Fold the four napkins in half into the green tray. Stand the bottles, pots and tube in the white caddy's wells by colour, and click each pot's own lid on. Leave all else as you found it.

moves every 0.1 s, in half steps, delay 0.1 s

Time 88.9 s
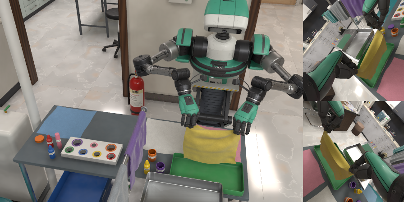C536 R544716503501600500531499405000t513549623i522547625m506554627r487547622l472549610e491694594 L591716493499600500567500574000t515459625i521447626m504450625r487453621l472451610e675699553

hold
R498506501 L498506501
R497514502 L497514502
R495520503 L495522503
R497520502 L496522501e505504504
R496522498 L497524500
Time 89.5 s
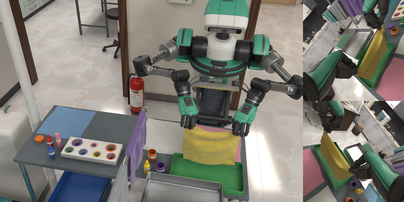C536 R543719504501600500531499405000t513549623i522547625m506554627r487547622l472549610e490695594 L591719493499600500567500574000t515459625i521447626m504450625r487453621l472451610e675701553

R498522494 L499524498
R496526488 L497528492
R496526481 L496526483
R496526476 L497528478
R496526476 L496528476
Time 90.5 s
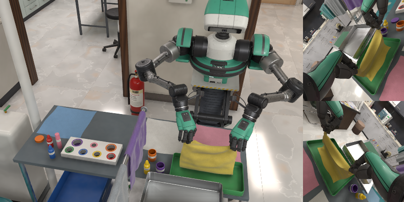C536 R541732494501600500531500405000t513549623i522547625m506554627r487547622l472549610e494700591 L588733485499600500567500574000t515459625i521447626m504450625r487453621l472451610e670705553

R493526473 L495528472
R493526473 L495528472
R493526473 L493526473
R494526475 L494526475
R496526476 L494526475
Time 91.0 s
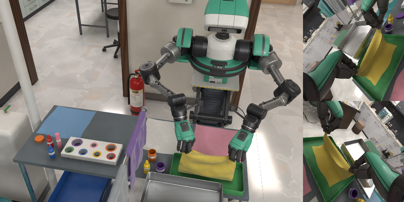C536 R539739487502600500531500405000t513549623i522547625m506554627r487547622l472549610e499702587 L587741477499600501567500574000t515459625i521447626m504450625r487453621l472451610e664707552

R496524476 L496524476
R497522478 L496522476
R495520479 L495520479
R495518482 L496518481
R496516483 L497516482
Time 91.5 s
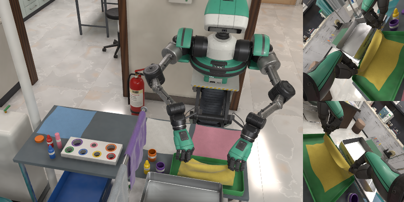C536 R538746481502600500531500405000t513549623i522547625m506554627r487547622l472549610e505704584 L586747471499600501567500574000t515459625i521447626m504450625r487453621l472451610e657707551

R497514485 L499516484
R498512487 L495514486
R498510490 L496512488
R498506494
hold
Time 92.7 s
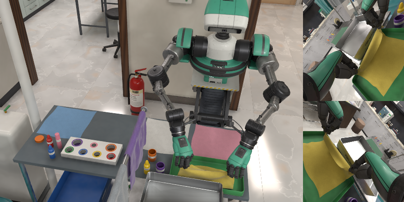C536 R537750476501600500531499405000t513549623i522547625m506554627r487547622l472549610e510704581 L585752466499600500567501574000t515459625i521447626m504450625r487453621l472451610e652708551

R505512511 L504512509
R506514513 L504514512
R506516515 L502516513
R507516517e482506510 L502516513
R507518520e480506514 L503516515e521508502
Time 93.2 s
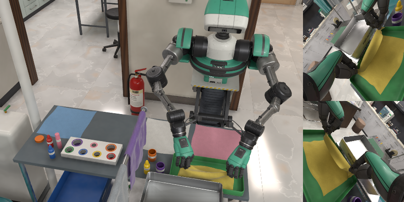C536 R539754479501600500531499405000t513549623i522547625m506554627r487547622l472549610e507707583 L585755468499600500567501574000t515459625i521447626m504450625r487453621l472451610e655710552

R505518521 L505518518
R506518523 L505518518
R504520524 L505522521
R506520525 L504520519
R504522524 L504520519
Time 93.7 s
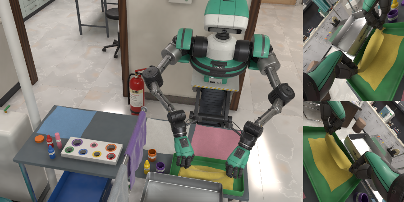C536 R540758484501600500531499405000t513549623i522547625m506554627r487547622l472549610e502709587 L586760472499600500567501575000t515459625i521447626m504450625r487453621l472451610e660713553

R506524523 L504520519
R503524522 L504520519
R505524521 L505522518
R504522519 L504520517
R503522515 L504520512
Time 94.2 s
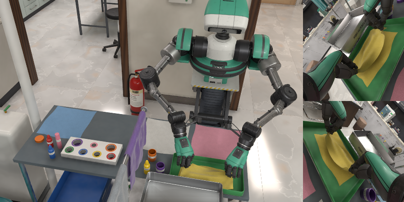C536 R541765490501600500531499405000t513549623i522547625m506554627r487547622l472549610e499712591 L587766478499600500567501574000t515459625i521447626m504450625r487453621l472451610e664717555

R502522510 L502520506
R501522504 L498518501
R500520500 L500518500
R499518498 L500516500
R500514500 L500514500
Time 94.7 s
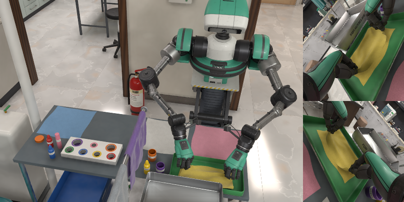C536 R542770493501600500531499405000t513549623i522547625m506554627r487547622l472549610e498715592 L587770479499600500567501574000t515459625i521447626m504450625r487453621l472451610e665719556

R500508500
hold
hold
L502500499
Rt508537475 Lt501491497
Rt506527484i497485492m499488493r500503500l500503500 Lt501494498i500503498m500499499r500497501l500497500
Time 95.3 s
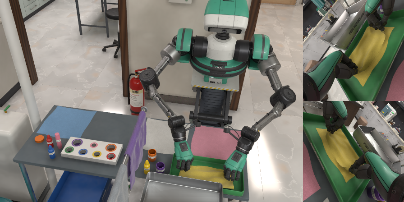C536 R542773493501600500531499405000t513549623i522547625m506554627r487547622l472549610e499716592 L587773479499600500567501574000t515459625i521447626m504450625r487453621l472451610e665719556

Rt503505496i499499498m498499497r500508500l499507500 Lt501501499i500496500m500494500r500492501l499493500
Rt502488502i500512502m499505498r500511500l500512500 Lt501505499i500494499m500491500r500492500l501491500
Rt503485502i500511501m500505498r500509500l500509500 Lt501505499i500493499r500492500l500491500
Rl500506500 Li500494499r500494500
Rt501494501i499503500l500502500 Li500497500l500497500
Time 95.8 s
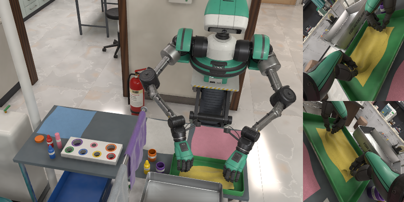C536 R542773493501600500531499405002t514540623i522556626m504558625r487558621l472559609e499716592 L588773479499600500567500574006t515464624i521443626m504442625r487444622l472442610e665719556

hold
Rt500497500i499503500m500503500r500503500l501503500 Lt500503500i500498500m500497500r500497500l500497500
R500500503 L502500503l500496500
R499502506 L503500505t500503500i500498500m500497500
R499502508t500496500i500503500m500503500r500504500l500504500 L505502507t500504500i500496500m500496500r500497500l500496500
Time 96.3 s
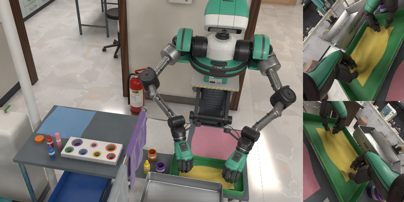C536 R542773493501600500531499405015t515532624i521562626m504562625r487562621l473564609e499716592 L588773480499600500567501574014t515468624i521439626m504438625r487438622l472436610e665720556

R499502508t500497500r500503500 L505502507t500503500i500497500m500497500l500498500
R497500507t500495500i500505500m500505500r500505500l500505500 L505500507t500504500i500495500m500496500r500495500l500496500
R497500507t500498500i500503500m500502500r500502500l500502500 L503498505i500497500r500497500
R497498507t500495500i500505500m500505500r500505500l500504500 L505498504t500505500i500495500m500495500r500495500l500495500
R499494508t500498500i500502500m500502500r500502500l500502500 L506496505t500503500i500498500m500498500r500498500l500498500
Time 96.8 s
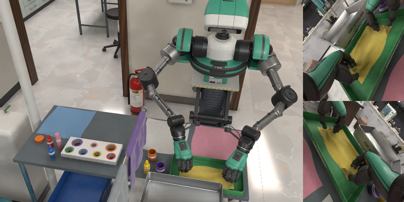C536 R541773495501600500531499405024t515527624i521567626m504567625r487567622l473569609e497716594 L589773481499600500567501574025t515473624i521433626m504433625r487433622l472431610e667720557

R499488506t500496500i500504500m500504500r500504500l500504500 L503490505t500504500i500496500m500496500r500496500l500496500
R500482503 L502482503
R498472501t500496500i500503500m500503500r500503500l500503500e493482500 L501470502t500503500i500497500m500497500r500497500l500497500
R498462501r500502500 L501462502
R500454500 L500456500
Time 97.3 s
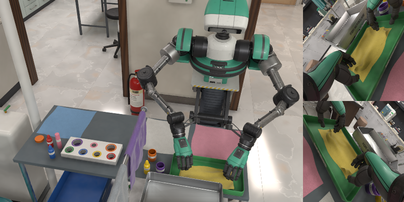C536 R541768496501600500531499405035t515522624i521572626m504572625r487572622l473574610e496714595 L590769482499600500567501575035t515478624i521428626m504428625r487428622l472426610e669719557

R501458502 L500458500
R501472502 L500472500
R501490502 L500488500
hold
hold
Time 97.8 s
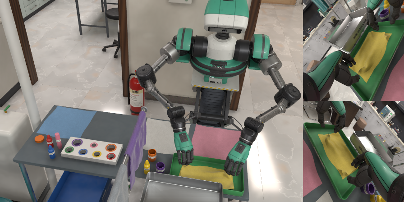C536 R541761496501600500531499405036t515521624i521572626m504572625r487573622l473575610e494711594 L590762482499600500567501574036t515479624i521428626m504427625r487427622l472425610e669716556

R501500492504500502500t500502500i500498500m500498500r500498500l500498500 L497500495502500496500t500498500i500502500m500502500r501502500l500502500
R504500485508498504500t501507499i500496499r500495500l500495500 L495502489507502493500t501493499i500504499m500501500r501505500l500505500
R508504480513496505500t500502500i500497500r500498500l500499500 L491506484510502490500t500498500i500503500m500502500r500503500l500501500
R508508480515498507500t500503500i500495500m500495500r500495500l500496500 L490510482512502489500t500497500i500505500m500505500r500506500l500505500
R508512480515498507500t500502501r500495500l500495500 L490512482509504489500t500498501l500505500
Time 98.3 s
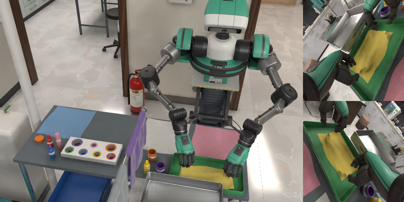C536 R542762493499600507533507406030t515525624i521569625m504570625r487570622l473572610e499710590 L589762479504600506567493574029t515475624i521431625m504429625r488431622l472428610e664715554

R506514481512498506500i500495500m500495500r500495500 L491514484508504490500i500505500m500505500r500506500l500505500
R506518484510498503500t500503500i500495500m500495500r500495500l500495500 L494518487507502493500t500497500i500505500m500505500r500504500l500505500
R505522487507498503500t500505500i500495500m500495500r500495500l500495500 L493522490505502494500t500495500i500505500m500505500r500504500l500505500
R503524490i500496500m500495500 L497524492i500504500m500505500
R501524494t500504500i500497500m500496500r500497500l500497500 L498524494t500496500i500503500m500504500r500503500l501503499
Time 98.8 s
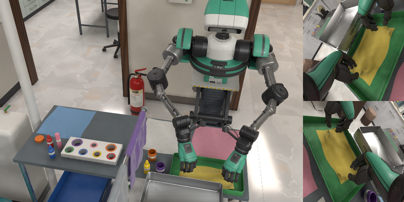C536 R543767489494598516534517408016t515530624i521561626m504562625r487561622l472563610e509709583 L587767476512598513568483571016t515470624i521439625m504438625r488439622l472437610e651712552

R500524497t500504500m500499500 L500524497t500496499i500503499m500501500
R502522499t500511497i500494498m500498499 L501522502t501486496i499508498m500503499
R499518506t499502500i500499500m500499500 L505516507t500499500i500501500m500501500
R499512513t500503499i500498500m500499500 L508510511t500497500i500501500m500502500r500504500l500504500
R497506517t501509497i500496498m500497499 L509506516t500494498i500503499m500503499r500506500l500505500e530504501
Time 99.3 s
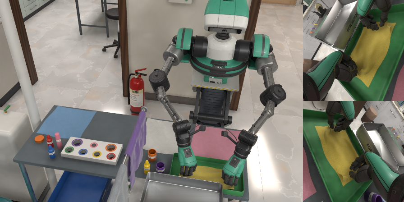C536 R543773488494599516534517408004t515538623i521556625m504558625r487559622l472561610e511712582 L587773476512598512568483571001t516460622i521445624m504442625r488441622l473439609e649714553

R495502518t500498501i500502500m500501500 L508502519l500505500
R497500517 L508498519t500497499i500502500
R496500515m500502501 L509500520t500502500i500500501
R496500515 L510500518t500508502i500496501m500497501r500494500l500494500
R496498515 L510500518
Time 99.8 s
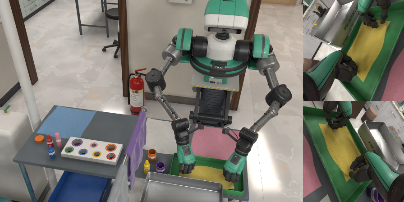C536 R542774493494599516534517407008t515536624i521558625m504559625r487559622l472561610e507713585 L590774481512599512568483571000t515459622i521446625m504445624r488447622l473445609e657715553

R497498517e484494509 L508500519t500505502
R497500517 L508500519m500499501
R498498514 L507498517
R496500515 L510500518
R496500515 L510500518
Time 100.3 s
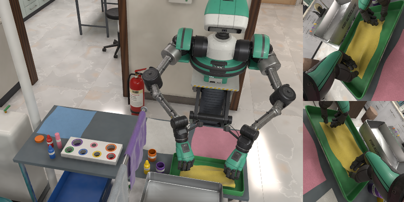C536 R541774497494599516534517407008t515536624i521558625m504559625r487559622l472561610e502713588 L592774485512599512568483571008t515465624i521442625m504441625r488441622l473439609e663716555

R497500517 L510500518
R497500517 L507498517
R498498514 L507496517
R497490510 L505490511
R498478504t500497500i500503500m500502500r500503500l500503500 L502482503t500503500i500497500m500497500r500497500l500497500
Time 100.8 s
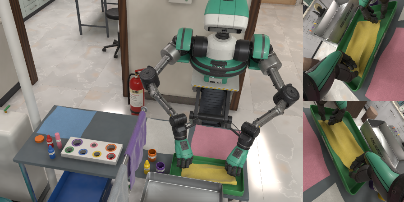C536 R540773501494599516534517407008t515536624i521558625m504559625r487559622l472561610e499713591 L594773490512599512568483571008t515465624i521442625m504441626r488441622l473439609e668717556

R502466499t500496500i500504500m500503500r500504500l500504500 L499468498i500496500m500496500r500496500l500496500
R503456498t500498500i500502500m500502500r500502500l500502500 L498456497498498501500i500497500m500498500r500498500l500498500
R502452503490502497500t500496500i500504500m500504500r500504500l500504500 L501450504491498509500t500504500i500496500m500496500r500496500l500496500
R504454512481504494500 L505454511486496515500
R504472512484502494500t500497500 L504472512489498512500
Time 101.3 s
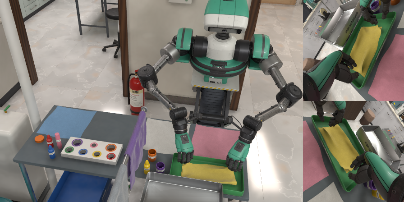C536 R541765501495599513534514407015t515532624i521562625m504562625r487563622l472565610e496710592 L594765490510599510568486572016t515469624i521438625m504438626r488437622l473435609e671715556

hold
L500498500500500500500
L500502497
R500500500
hold
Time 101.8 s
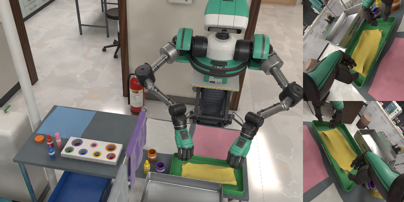C536 R541761502498600506533507406021t515529624i521565625m504565625r487565622l472567610e493710596 L594761491505600505568493573021t515471624i521436625m504435626r488435622l473433609e676715558

R500496503 L500498503
L500498503
R501498502
hold
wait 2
B496502500
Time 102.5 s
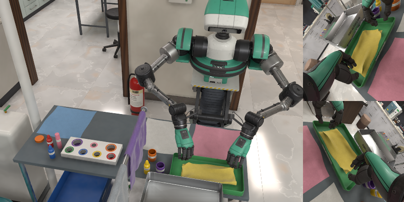C536 R541761502498600506533507406021t515529624i521565625m504565625r487565622l472567610e493710596 L594761491505600505568493573021t515471624i521436625m504435626r488435622l473433609e676715558

B486506500
B475510500
R506492508 B473511500
B481508500
hold
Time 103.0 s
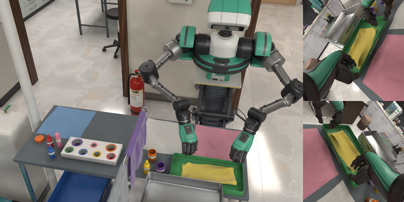C536 R547760511498600506533506406021t515529624i521565625m504565625r487565622l472567610e498710603 L600761500505600504568494573021t515471624i521436625m504435626r488435622l473433609e681715565

hold
hold
hold
hold
hold
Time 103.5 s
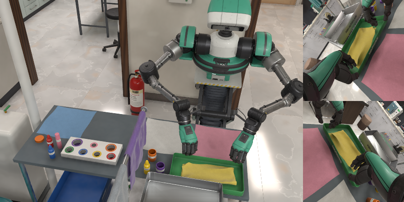C536 R547761511498600507533507406021t515529624i521565625m504565625r487565622l472567610e499710605 L600762500505600505568493573021t515471624i521436625m504435626r488435622l473433609e682715566

hold
hold
hold
hold
R506498515t500499500i500501500m500501500r500501500l500501500 L506498515498500501500t500501500i500499500m500499500r500499500l500499500
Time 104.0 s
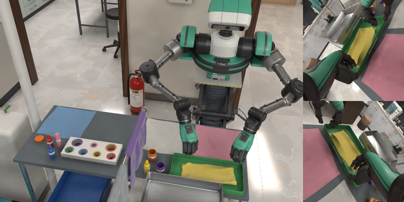C536 R547761511498600506533507406021t515529624i521565625m504565625r487565622l472567610e499710605 L600762500505600505568493573021t515471624i521436625m504435626r488435622l473433609e682715567

R511498529497500500500t500498500i500502500m500502500r500502500l500502500 L511498526t500502500i500498500m500498500r500498500l500498500
R514500537496502498500 L515500536498498504500
R516500540496502498500t500497500i500502500m500502500r500502500l500502500 L517500542498498504500t500503500i500497500m500498500r500498500l500498500
R518500546496502498500m500502500 L519500548498500504500t500502500i500498500
R521502554496502498500t500498500i500502500m500502500r500502500l500502500 L520500552498500504500t500502500i500498500m500498500r500498500l500498500
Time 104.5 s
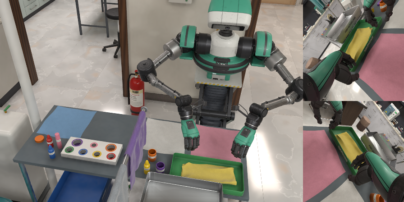C536 R551761519499600503532504405026t515526624i521567625m504567625r487568622l472570610e495711609 L603761508502600503567496574026t515474624i521433625m504433626r488432622l473430609e689716570

R521502558496500498500m500502500r500502500 L522500556498498504500
R522502563496500498500t500498500i500502500m500502500r500502500l500502500 L522500560497498502500t500502500i500498500m500498500r500498500l500498500
R523502564 L522502563498500501500i500499500
R524504566 L521502566500500503500
R527504567500500500500e483496529 L523502567
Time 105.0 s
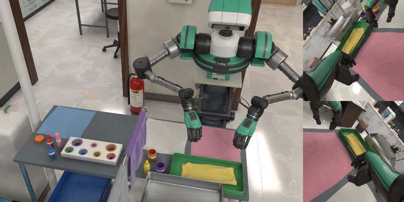C536 R556761535500600500531500405031t514524624i521570625m504570625r487570622l472572610e489712619 L609762523500600500567500575031t515476624i521430625m504430626r488430622l473428609e701717578

R528508571e485496528 L524504569
R529508573 L525508570
R529512573 L524512573
R525514568 L521514568
R523516564 L518518563
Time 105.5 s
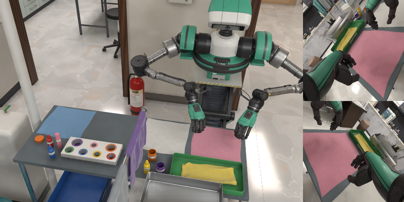C536 R564764554501600499531499405031t514524624i521570625m504570625r487570622l472572610e486713626 L615763542499600500566501575031t515476624i521430625m504430626r488430622l473428609e712714588

R519518555 L515520556
R518520546 L513520547e518488519
R512524535 L510522535e512490514
R508526529 L507526527
R505528521 L505530521
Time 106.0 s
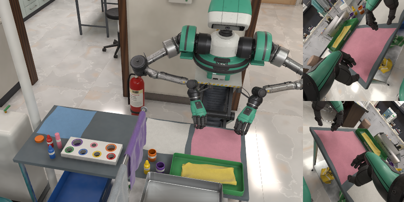C536 R568769566501600500531499405031t514524624i521570625m504570625r487570622l472572610e485716631 L618769554499600500566501575031t515476624i521430625m504430626r488430622l473428609e717711594

R503530515 L503530515
R503518508 L501518509
R501506502
L500500500
hold
hold
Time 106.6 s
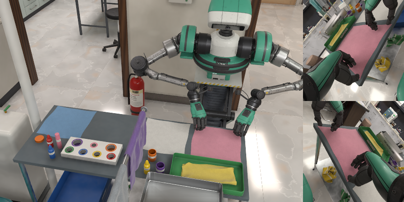C536 R568774569501600500531500405031t514524624i521570625m504570625r487570622l472572610e485717633 L619774557499600500566500575031t515476624i521430625m504430626r488430622l473428609e718712596

hold
R500500500
R499502498
hold
R500500500
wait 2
R500504500 L499506498
R498508501 L498510497499502498500
R498510501 L498512497
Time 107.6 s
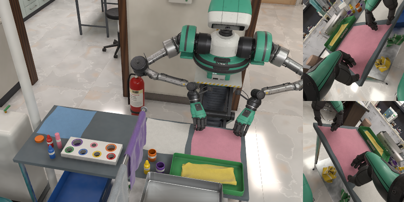C536 R568774569501600500531500405031t514524624i521570625m504570625r487570622l472572610e485718633 L619774557499600500566501575031t515476624i521430625m504430626r488430622l473428609e718713596

R498510501 L499508498500500500500
L500506500
Rt501500500
hold
Rt501505500i500496500m500495500r500495500l500495500 Lt501495500i500505500m500505500r500506500l500505500
hold
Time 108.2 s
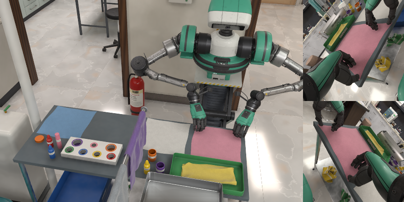C536 R568776569501600500531500405031t514524624i521570625m504570625r487570622l472572610e485718633 L619775557499600500567500574031t514477624i521430625m504430625r488430622l473428609e717714596

Ri500496500m500494500r500495500l500495500 Li500505500m500506500r500506500l500505500
Rt501506500i500496500m500494500r500495500l500494500 Lt501499500i500505500m500506500r500506500l500505500
Ri500496500m500494499r500495500l500494500 Li500505500m500506500r500506500
R500506500t501507499i500496500m500499499r500494500l500494500 Li500505500m500501499r500506499l500504500
Rt501503499i500496500r500494500l501494500 Li500505500r500506499l500504500
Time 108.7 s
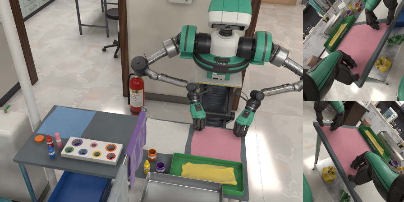C536 R568775569501600500532499405024t514526625i521563625m504565626r487562622l472563610e485718633 L618775556499600500567501574024t514476625i521439625m504436626r488440622l472436609e717714596

Ri500496500r500494500l501493500 Li500505500r500506500l500504500
R500506497499502498500i500495500r500494500l500494499 Li500506500l500504500
Ri500495500r500494500l500494499 Lt501491498i500506498m500502500r500499500
Ri500495500r500494500l500494500 Lt502473492i499514494m500507498r500499500l500502500
R500506500500500500500i500494500r500494500 Lt505460483i498522489m501511496l500502500
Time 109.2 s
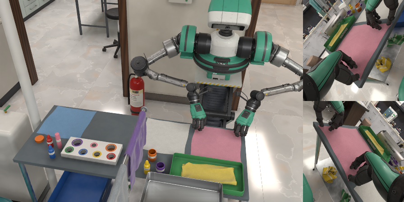C536 R568775569501600500531499405021t514526625i521558626m504566625r487552622l472553609e485718633 L618775556499600499567501574019t515473624i521443626m504436625r488447622l472442609e717714596

Ri500493499 Lt505464481i498521489m501511495r500501500l500502500
Rt501510499i500494498m500498500r500505499l500504500 Lt500511504i500497502m500497502r500503500
Rt502526492i499486494m500493498l500506500 L500502503t501511507i498499502m499498504r500505500l500505500
Rt505539482i498478489m500488496r500505500 Lt501508506i499500502m499500503r500505500
R499504498t506538478i498480489m501488495r500500501l500501500 Lt502500502i500502501m500503501r500505500l501505500
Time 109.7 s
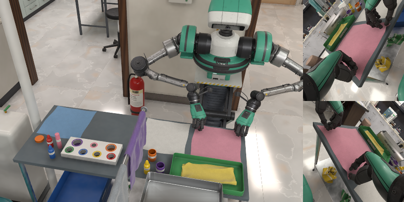C536 R568776569501600500531499405004t515536623i521548624m504563625r487552621l472553609e485718633 L619776557499600500567501574000t513460622i521450624m504442624r487448622l472445609e717714596

Rt507531481i498479489r500498500l500499500 Lt501496500i500503499m500505500l501504500
R502500499t508525485m500494498r500497500l500498500 L502500499500500500500t501494500m500506500
Rl500498500 Lm500501500l500501500
R500498500t509524485i498482490m500492497r500498500l500497500 L500502500t501492500
Rm501491497r500498500 Lt502488497i500505499m500503499
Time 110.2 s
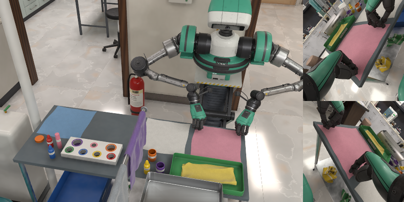C536 R568776569501600500531499405000t511551617i520543622m504557623r487551622l472553610e485718633 L618775556499600500567501574000t514461625i521453625m504447626r487453622l473451609e717714596

Rt509524485 Lt504472487i498513494m501509496
Rt509525485i498482489m501491497r500498500l500499500 Lt507456475i497522488m501515494
Rt504487507i501506503m500503502l500499500 Lt508456472i495525486m501514493
Rt504491507i501504502m500498502l500499500 Lt508462475
Rt504494505 Lt508466477m503513493
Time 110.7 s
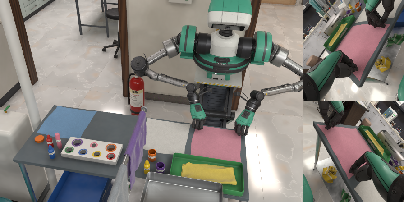C536 R568776569501600500531499405000t511549620i521544623m504556624r487548622l472550610e485718634 L618775556499600500567501574000t513447621i522454624m502450625r487453622l473451609e717714596

Rt504498503m500496501 Li496523487
Rt504500502m500495500
Rm500494500
Rm501493499
Rt504503499i499497499m501496498
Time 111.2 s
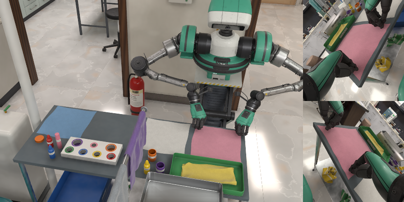C536 R569775569501600499531499405000t511548624i522548625m503554627r487547622l472549610e485718633 L618775557499600500567501574000t513446621i522454624m502450625r487453622l473451609e717714596

Rt506521491i498488494m501492495
Rt508536480i497480489m501487492
Rt510542473i495477487m501484492
Ri495480489m502484492
Rt509538475i496479488
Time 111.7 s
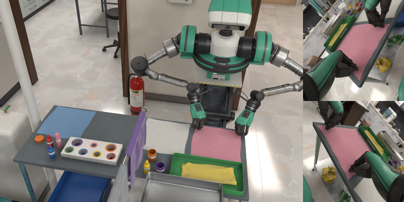C536 R568775568501600499531499405000t513553622i522545624m506555626r487547622l472549610e485718633 L618775557499600500567501574000t513445621i522454624m502451625r487453622l473451609e717714596

Ri496478487
hold
hold
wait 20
R496496501t510536476 L500492500t508469479
R496488501t508528484i497484492m503487494 L500484500t507477486i497517491m503509495r500499500l500499500
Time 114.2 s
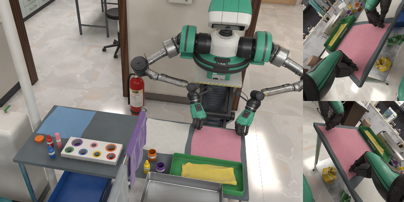C536 R569775569501600499531499405000t512555622i521545623m502554626r487547622l472549610e485718633 L618775557499600500567501574000t513444620i521454624m502451625r487453622l473451609e717714596

R500476500t505504497i499499499m503495497r500506500l499505500 L499476498t504499498i499502498m502500498r500493500l499495500
R501470502t503491502i500503501m502496499r500504500l500504500 L500474500502500499500t502511503i500497501m502499500r500495500
R501472502t503484502i501512502m502502499r500508500l500508500 L500476500t501519503i501490501m500494500r500492500l500491500
R500478500t502479503i502516502m500508500r500512500l500510500 L500480500t500523504i501483503m500490501r500489500l501492500
Rm500509500r501509500l500508500 L500486500t500522504i501487503m499490501r500491500l501492500
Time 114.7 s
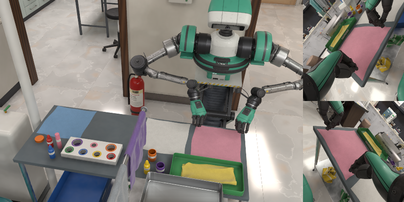C536 R568770569501600500531499405000t512551621i521546624m503554626r487553622l472554610e485716633 L618770556500600500567500574000t514447620i522453624m503449625r487447622l472445609e718712595

R500494500i502515503m500506500r501506500l500506500 Lt500522505i501485504m499490502r500494500l500494500
Rt501494500i499504500r500502500l501503500 Lt500519504i502486504m500494501
Lt500506501i500496501m501498500
Li499499500 B499500500
Lt501500501i499500499m501500500 B490500500
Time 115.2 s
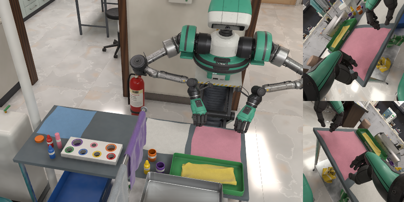C536 R568768569501600500531499405016t514531624i522562626m503563626r488563622l472564609e484716633 L618768556500600500567500574016t513468623i523437627m503438626r487437622l472436609e718711595

Rt501501500i499500500m501499499 B475500500
Li500500499 B461500500
L502494513498500501500t501500500 B457500500
Lt501500501i499501500 B462501500
L500502497i499501500 B476501500
